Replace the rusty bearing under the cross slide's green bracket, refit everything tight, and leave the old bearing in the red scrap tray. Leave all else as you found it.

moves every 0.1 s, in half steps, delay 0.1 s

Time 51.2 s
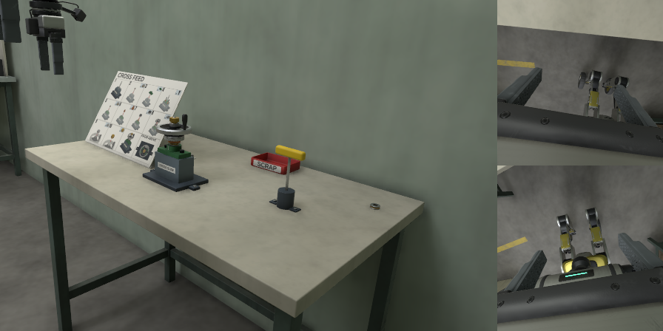C517 R408504406500600500565500424110e430469340 L378524502500600500565500424110e312484476

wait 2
R500502500e502494498 L500502500e498494502
Re506486497 Le496488503
Re508480497 Le493484507
Re508476497 Le493482507
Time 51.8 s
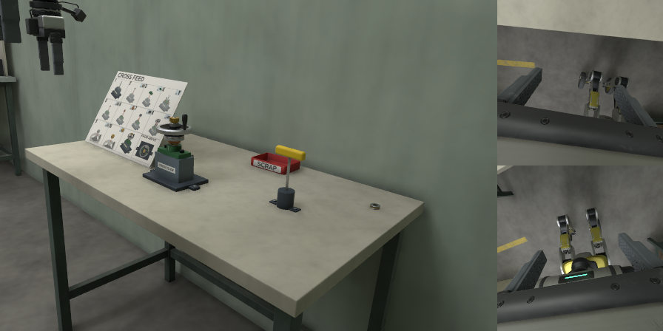C517 R408504406500600500565500424110e431466339 L378524502500600500565500424110e311482477

Re509472495 Le493476507
Re510468497 Le493474509
Re510466497 Le493474509
Re510466497 Le493472509
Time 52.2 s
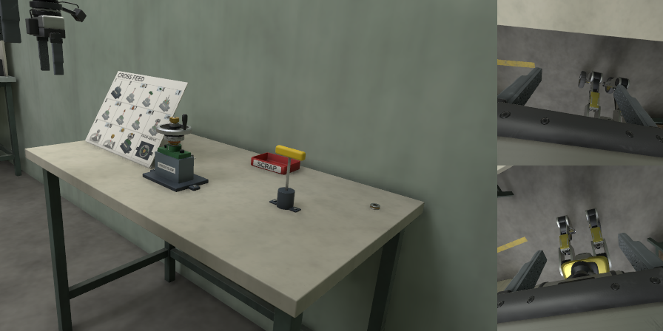C517 R408504406500600500565500424110e433459339 L378524502500600500565500424110e310476479

Re510468499 Le495474507
Re508472501 Le495476507
Re506474501 L500500500e497480506
R500498500e504480501 L500498500e498482504
